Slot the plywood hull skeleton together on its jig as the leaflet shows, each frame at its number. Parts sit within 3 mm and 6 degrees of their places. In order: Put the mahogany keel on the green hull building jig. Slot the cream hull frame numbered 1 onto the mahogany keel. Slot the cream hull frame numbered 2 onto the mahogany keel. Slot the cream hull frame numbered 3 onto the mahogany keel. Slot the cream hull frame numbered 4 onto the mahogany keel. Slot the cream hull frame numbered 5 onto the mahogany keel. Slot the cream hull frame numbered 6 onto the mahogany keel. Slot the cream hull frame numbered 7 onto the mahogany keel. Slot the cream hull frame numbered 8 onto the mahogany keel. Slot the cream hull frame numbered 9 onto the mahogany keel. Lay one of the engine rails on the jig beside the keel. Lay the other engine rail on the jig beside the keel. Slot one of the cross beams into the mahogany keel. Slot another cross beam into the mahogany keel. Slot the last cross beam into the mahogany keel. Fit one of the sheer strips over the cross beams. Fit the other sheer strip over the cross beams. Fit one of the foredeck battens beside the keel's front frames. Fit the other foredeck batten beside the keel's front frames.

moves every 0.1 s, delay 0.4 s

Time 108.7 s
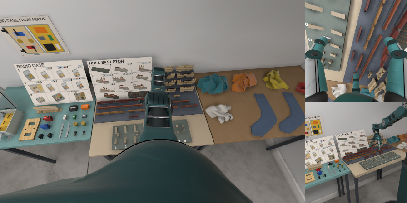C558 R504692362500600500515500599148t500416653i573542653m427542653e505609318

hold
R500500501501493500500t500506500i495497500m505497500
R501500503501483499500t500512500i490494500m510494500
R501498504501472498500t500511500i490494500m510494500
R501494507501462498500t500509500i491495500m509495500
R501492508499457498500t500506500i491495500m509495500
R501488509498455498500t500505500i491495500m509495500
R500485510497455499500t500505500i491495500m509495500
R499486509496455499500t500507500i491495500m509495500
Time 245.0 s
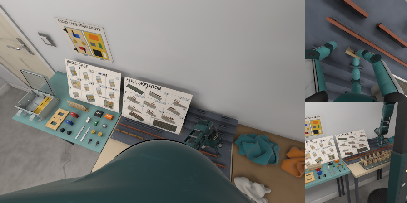C558 R582719313501600500405500531040t500437652i509505654m491505654e523641270

hold
R500493500
R500485499500502500500
R500481497500510501500
R500481493501520502500
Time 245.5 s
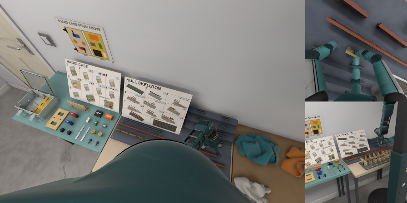C558 R582719313501600500405500531039t500437652i509505654m492505653e523641270

R501484490503532501500
R501488486504541501500
R500492485506545500500
R499495485508546498500
R498497484509545498500
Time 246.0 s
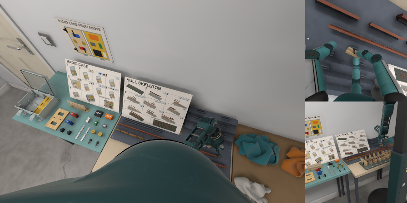C558 R582710310500600503418498557039t500437652i509505654m492505653e524641270

R498499484510545498500
R497500484511545498500
R496501485513544498500
R496501485514544499500
R495500485514544500500
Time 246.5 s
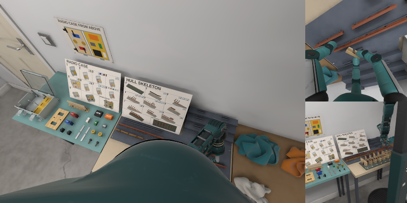C558 R581707302510598516487486598039t500437652i509505654m492505653e524642266

R495499484515544502500
R494499483515544504500
R494498483515543506500
R493497482514543508500
R492496481513543510500
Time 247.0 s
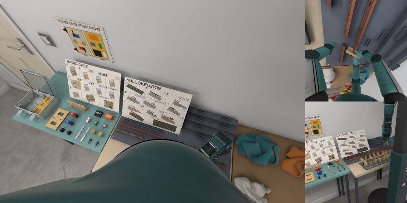C558 R579707294528593525561463570039t500437652i509505654m492505653e518645257

R491495480512543512500
R491494479511543514500
R491493478509543515500
R490491477506543516500
R489490476504544516500
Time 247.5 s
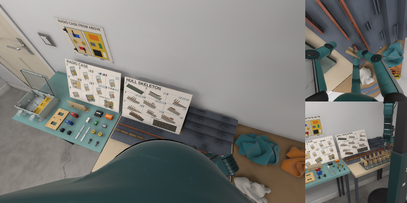C558 R576705284533592522594468493039t500437652i509505654m492505653e510646250

R488490473503544516500
R487489471501544515500
R486489470500544514500
R486490469499544513500
R485493468498543511500
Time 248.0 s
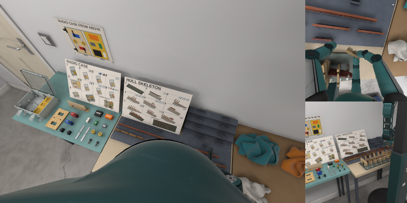C558 R570701271519598511563497422039t500437652i509505654m492505653e504647247

R486497470498540507500
R489503477498531504500
R492506485499521502500
R496505493499511501500
hold
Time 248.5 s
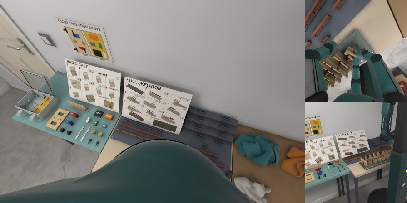C558 R562696254502600502487502401039t500437652i509505654m492505653e495646249

R500501500
hold
hold
hold
hold
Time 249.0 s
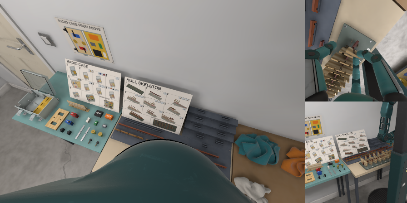C558 R560698250500600501468501405039t500437652i509505654m492505653e491646251

R500503500499498497500
R499506499499497495500
R499511499
R499514500500499499500
R500513500
R500511500
R500509500
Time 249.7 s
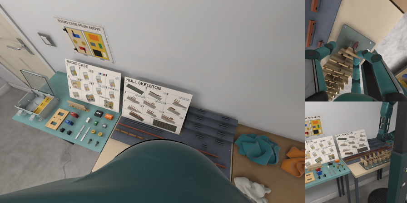C558 R560700249504600500471501404039t500437652i509505654m492505653e489645252

R500508500
R500507500
R500504500
R500502500
hold
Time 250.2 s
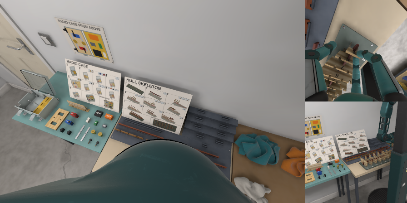C558 R560706249504600500471501404039t500437652i509505654m492505653e489645252

hold
hold
Ri507504500m493504500
hold
Ri507504499m493504499
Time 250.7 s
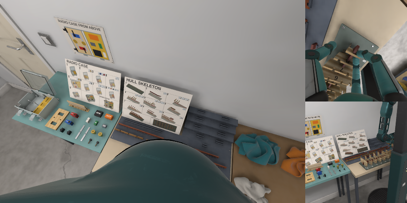C558 R560708249504600500471501404039t500437652i509505654m492505653e489645252

Ri507504500m492504500
Ri503502500m496503500
Ri501501500m498501500
hold
hold
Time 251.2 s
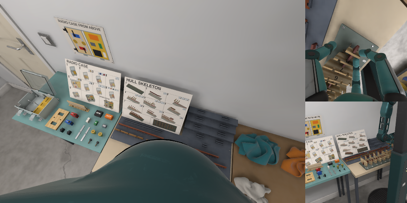C558 R560708249504600500471501404050t500437652i516509653m485509652e489645252

hold
R498487504501496499500t500510500i501500499m499501500
R494475510503490498500t500516500
R485475523505476496500t500515500
R477484536507463493500t500512500
R474492542508457490500t500512500
R473498542508456489500t500512500
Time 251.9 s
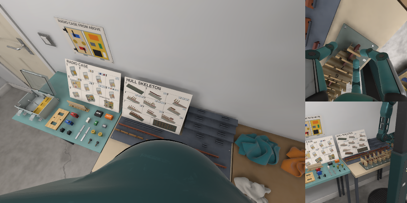C558 R559703251506600502478503403048t500445652i518510652m482510652e488645252

R473501541507456489500t500512500
R473503539506456488500t500512500
R473504536504455487500t500512500
R473504534503455487500t500502499i497498499m503498499
R473504532503456487500t500508496i487492494m513492494
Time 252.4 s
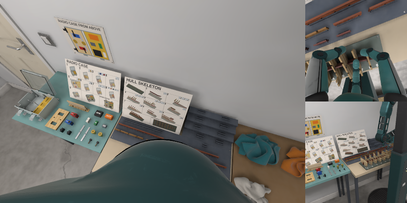C558 R546698272514597522551512415035t500465652i518511652m481511652e481644249

R473504530503456487500t500504500i500500501m500500501
R474504528502456486500t500507499i495497498m505497498
R474504526502456485500t500512496i489494493m511493493
R473504524502457485500t500500502i505503502m495503502
R473504523501457484500t500496503m491505504
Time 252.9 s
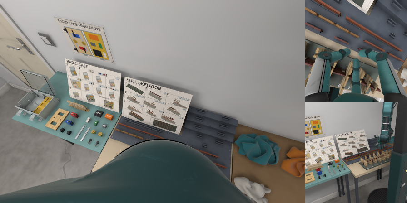C558 R531700291512591539598495481016t500478650i511507649m489507650e481643237

R473505522501457483500
R472505521501458483500
R471505520501458483500
R471505520501458483500
R471505518500458482500
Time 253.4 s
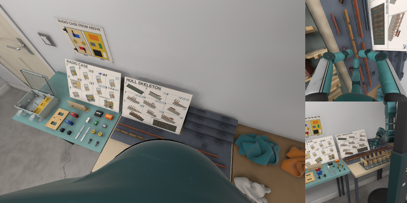C558 R514703305503588548570464562024t500479653i517510652m483510652e493644230

R471505518499458482500
R470505518498458482500
R469505517497458482500
R468506516495459482500
R468506517494459483500
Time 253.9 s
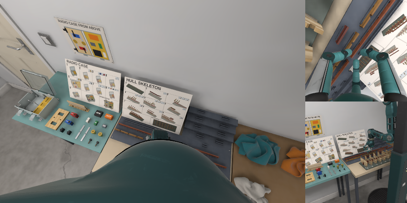C558 R500705314495588548501452588026t500478653i518510653m482511653e504646236

R468506517492458484500
R467506516490458485500
R467506515488458487500
R467507515486458488500
R468509515485460491500
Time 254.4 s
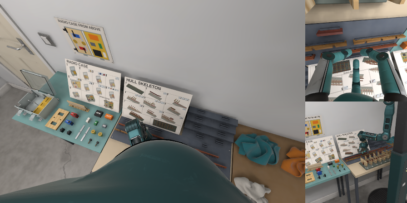C558 R481709323493595531420476555026t500478653i518510653m482511653e501646254

R470510513485463493500
R479510509489473496500
R488509505493484499500
R495506502497493500500
hold
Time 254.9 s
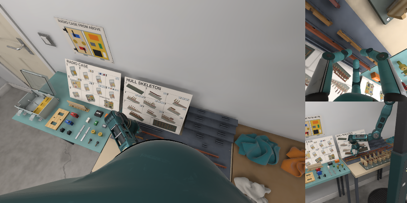C558 R465713329498600504400498494026t500478653i518510653m482511653e486641273

hold
hold
hold
hold
hold
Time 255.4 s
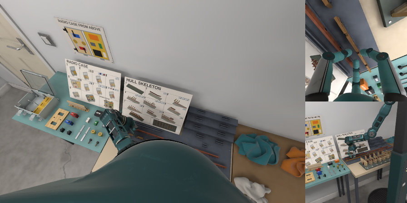C558 R462716331499600497402499480026t500478653i518510653m482511653e482638278

R500505500
R500510500501501500500
R499511500
R499508500
hold
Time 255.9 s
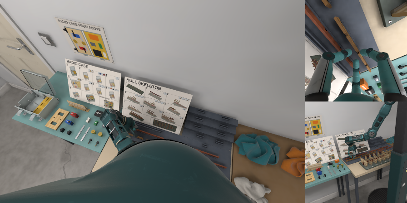C558 R462717331499600497402499480026t500478653i518510653m482511653e482638278

R500501500
hold
hold
Rt500504500i497498500m503498500
Rt500506500i495497500m505497500
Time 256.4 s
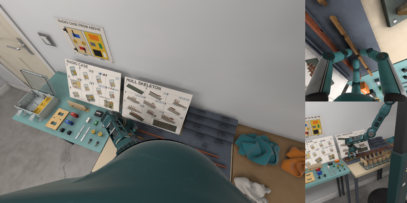C558 R462720331499600498402499481026t500478653i518510653m482511653e481637279

Rt500506500
Rt500506500i495497500m505497500
Rt500506500i495497500m505497500
Rt500506500i495497500m505497500
Rt500506499i499500499m505497499
Rt500507499
Rt500504498i493496497m504497498
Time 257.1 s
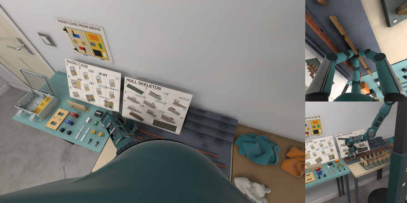C558 R462720331499600498402499481011t500487653i512507653m488507653e481637279

Rt500507495i486492493m510494494
Rt500511493i480489489m515491490
hold
hold
hold
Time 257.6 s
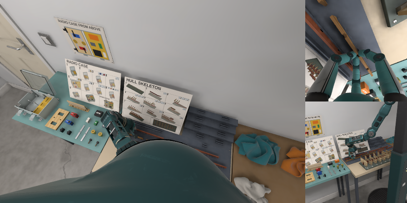C558 R462720331499600498402499481005t500492653i513507653m492505652e481637279

R500495501
R500488501
R501480500
R501474499
R500465499
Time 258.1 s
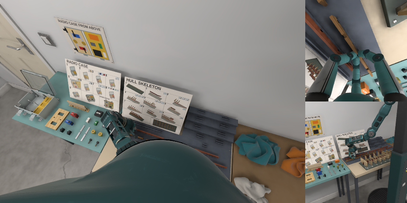C558 R462720331499600498402499481002t500493651i512507653m494504651e481638278

R500458500t500512493i480488487m515491489
R500464500
R500475500
R500487500
hold
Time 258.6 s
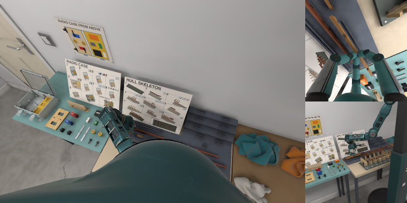C558 R462706331499600499402499481002t500493651i511507653m494504651e484640275

hold
hold
B499500500
B492500500
B479500500
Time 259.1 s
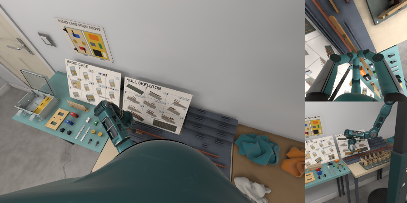C558 R462697330499600498402499481001t500493651i511507653m494503651e484640275

B464500500
B452500499
B445500499
B441500499
B443500499
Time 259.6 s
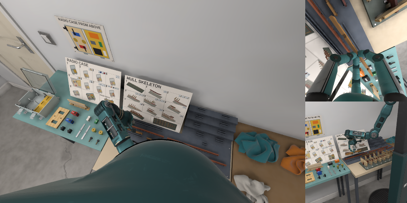C558 R462697329499600497402499481001t500493651i511507653m494503651e483640272

B449500499
B460500500
R500501503 B473500500
B488500500
hold
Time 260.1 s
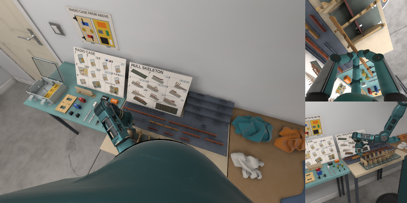C558 R462696331499600499402499481001t500493651i511507653m494503651e484640276

hold
hold
hold
hold
R510497494501497501500
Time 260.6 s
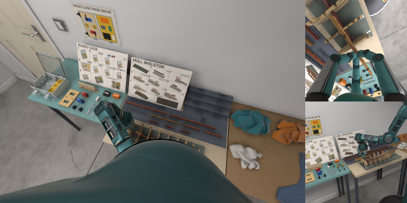C558 R462697330499600498402499481001t500493651i511507653m494503651e484640274

R521496492501495502500
R535498487501495502500
R545500482500496502500
R551504478499499501500
R550507477499501500500
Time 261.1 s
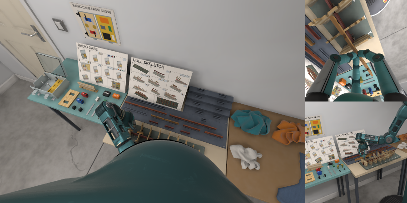C558 R466696329498600499403498477001t500493651i511507653m494503651e488642272

R545512478499503498500
R539515481498504497500
R527516487498504497500
R516515492
R507509497
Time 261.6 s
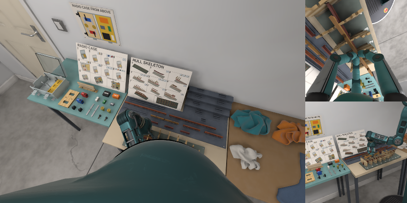C558 R491699319496600498403496476001t500493651i511507653m494503651e501646255

hold
hold
hold
hold
R500500500
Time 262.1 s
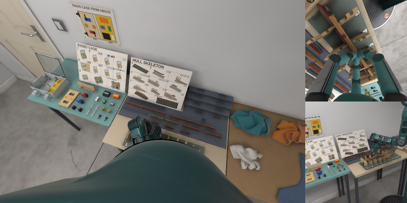C558 R500704314498600496402498480001t500493651i511507653m494503651e503647250

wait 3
R501505502497501501500
R501510503494502503500
R501510503495502502500
R500508502
R500506500
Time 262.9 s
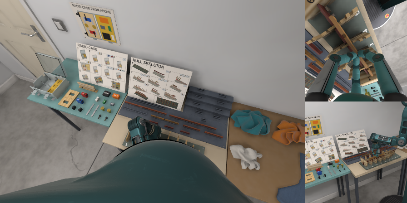C558 R500705315498600494402497480001t500493651i511507653m494503651e503647251

R500506499
R500507499
R500507500
R500505501
R500504500
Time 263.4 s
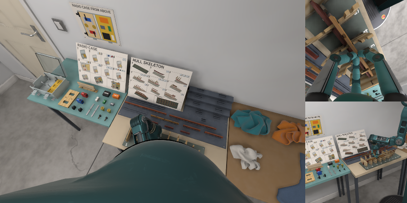C558 R500710315496599490402495482001t500493651i511507653m494503651e502646254

R500502500
hold
hold
R500500500
hold
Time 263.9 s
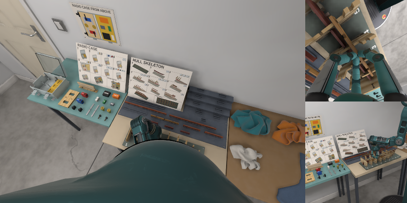C558 R500712315496599490402495482001t500493651i511507653m494503651e502646254

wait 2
Rt500502498i491495495m503498498
Rt500495499i504502500m495503501
hold
Rt500495500i504502500m495503501
Rt500495500i504502499m494503501
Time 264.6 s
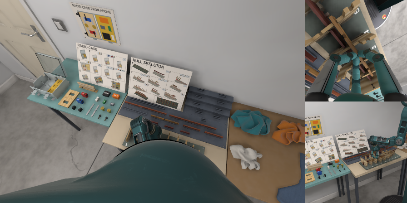C558 R500712315496599490402495482002t500493651i512507653m494504651e502646254

Rt500498501i504502500m497502501
Rm499500501
Rt500501501
Rt500500501m501499500
hold
